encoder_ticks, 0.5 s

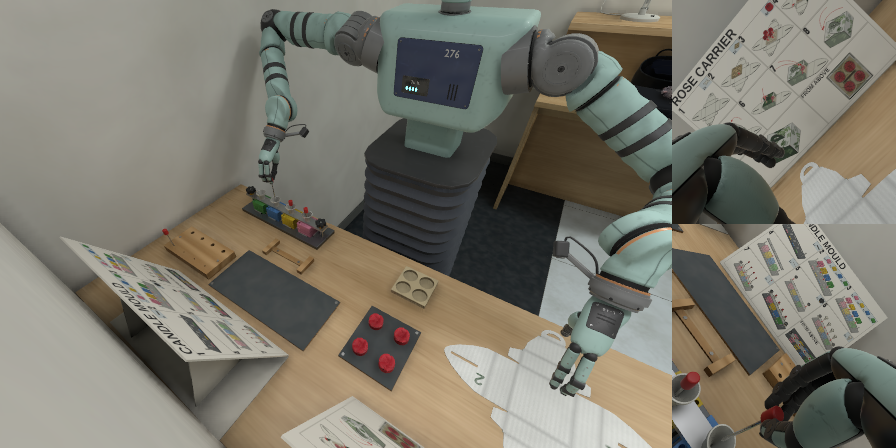R joints -27 93 -15 135 20 -39 85, 293 -369 956, 10 -2 -99, 99 14 9, 5, tips 13 31 104, 20 50 105, 6 48 105. L joints 9 61 -8 108 68 -76 46, 450 400 982, 0 0 -100, -100 0 0, 81, tips 13 10 103, 18 -89 104, 3 -89 105. Torso joints 359. Base. Camera 813 236 1467, -60 -43 -67, -56 83 -3
1741,3110,1880,3586,2272,1600,3014,5,13,31,104,20,50,105,6,48,105,2147,2737,1953,3278,2825,1189,2573,81,13,10,103,18,-89,104,3,-89,105,359,0,0,2048

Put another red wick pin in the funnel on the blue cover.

1800,2990,1788,3523,2223,1598,2942,0,14,39,101,19,45,104,5,45,104,2146,2738,1953,3278,2825,1189,2574,81,13,10,103,18,-89,104,3,-89,105,359,0,0,2048
